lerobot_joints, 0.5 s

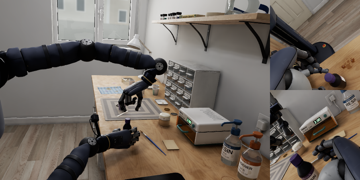R joints 25 -6 -56 81 -44 -30 136, 557 230 61, 37 90 -22, 93 -34 15, 58, tips 15 11 125, 21 84 126, 4 84 125, -12 86 122, -28 88 109. L joints 104 18 -126 43 133 -115 -163, 576 253 156, 0 0 -100, 100 -3 0, 40, tips 15 -20 124, 23 -74 126, 6 -74 125, -10 -40 66, -21 -39 60. Torso joints 612. Camera 370 -596 495, 24 93 -28, 97 -23 7
{"right_j1.pos": 25.2, "right_j2.pos": -6.4, "right_j3.pos": -56.1, "right_j4.pos": 80.5, "right_j5.pos": -44.0, "right_j6.pos": -30.3, "right_j7.pos": 135.9, "right_grip.pos": 60, "right_thumb_x.pos": 14.8, "right_thumb_y.pos": 11.3, "right_thumb_z.pos": 124.9, "right_index_x.pos": 21.0, "right_index_y.pos": 84.1, "right_index_z.pos": 125.7, "right_middle_x.pos": 4.1, "right_middle_y.pos": 84.5, "right_middle_z.pos": 125.4, "right_ring_x.pos": -12.4, "right_ring_y.pos": 86.2, "right_ring_z.pos": 121.7, "right_little_x.pos": -27.6, "right_little_y.pos": 88.1, "right_little_z.pos": 109.4, "left_j1.pos": 103.8, "left_j2.pos": 17.9, "left_j3.pos": -126.2, "left_j4.pos": 42.8, "left_j5.pos": 133.1, "left_j6.pos": -115.3, "left_j7.pos": -163.1, "left_grip.pos": 41, "left_thumb_x.pos": 15.1, "left_thumb_y.pos": -19.8, "left_thumb_z.pos": 124.3, "left_index_x.pos": 23.3, "left_index_y.pos": -74.4, "left_index_z.pos": 125.7, "left_middle_x.pos": 6.0, "left_middle_y.pos": -74.2, "left_middle_z.pos": 125.5, "left_ring_x.pos": -9.7, "left_ring_y.pos": -40.0, "left_ring_z.pos": 66.3, "left_little_x.pos": -21.5, "left_little_y.pos": -39.0, "left_little_z.pos": 59.9, "t1.pos": 611.7}

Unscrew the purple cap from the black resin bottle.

{"right_j1.pos": 29.6, "right_j2.pos": -9.0, "right_j3.pos": -59.9, "right_j4.pos": 73.3, "right_j5.pos": -48.1, "right_j6.pos": -31.2, "right_j7.pos": 144.5, "right_grip.pos": 50, "right_thumb_x.pos": 14.8, "right_thumb_y.pos": 14.9, "right_thumb_z.pos": 124.9, "right_index_x.pos": 21.0, "right_index_y.pos": 76.5, "right_index_z.pos": 125.7, "right_middle_x.pos": 4.1, "right_middle_y.pos": 76.4, "right_middle_z.pos": 125.4, "right_ring_x.pos": -12.4, "right_ring_y.pos": 77.9, "right_ring_z.pos": 121.7, "right_little_x.pos": -27.5, "right_little_y.pos": 80.9, "right_little_z.pos": 109.6, "left_j1.pos": 102.4, "left_j2.pos": 19.6, "left_j3.pos": -123.6, "left_j4.pos": 45.0, "left_j5.pos": 130.8, "left_j6.pos": -114.2, "left_j7.pos": -161.8, "left_grip.pos": 41, "left_thumb_x.pos": 15.0, "left_thumb_y.pos": -19.7, "left_thumb_z.pos": 124.3, "left_index_x.pos": 23.3, "left_index_y.pos": -74.2, "left_index_z.pos": 125.7, "left_middle_x.pos": 6.1, "left_middle_y.pos": -74.1, "left_middle_z.pos": 125.5, "left_ring_x.pos": -9.7, "left_ring_y.pos": -40.1, "left_ring_z.pos": 66.6, "left_little_x.pos": -21.3, "left_little_y.pos": -39.0, "left_little_z.pos": 60.0, "t1.pos": 611.7}
